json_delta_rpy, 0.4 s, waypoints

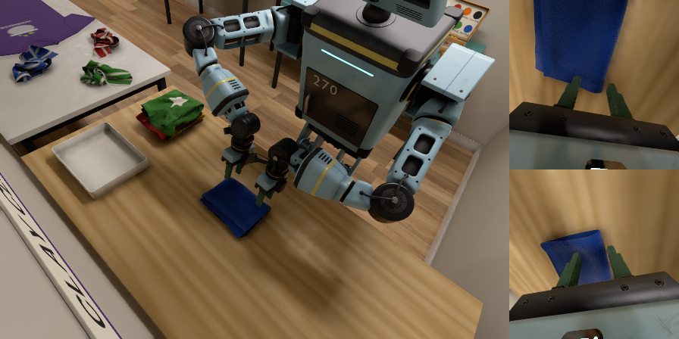R 418 -142 61, 22 0 -98, -98 0 -22, 46. L 416 8 62, 22 0 -98, -98 0 -22, 46. Base. Camera 857 271 844, -51 -37 -78, -68 73 10

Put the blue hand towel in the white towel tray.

{"right": {"position": {"x": 2.4, "y": 1.0, "z": -25.4}, "rotation": {"roll": -0.3, "pitch": 2.0, "yaw": -0.1}}, "left": {"position": {"x": 0.0, "y": 0.7, "z": -25.3}, "rotation": {"roll": -0.4, "pitch": 2.1, "yaw": -0.1}}, "base": {"forward": 0.0, "left": -0.1, "turn_left": 0.0}}
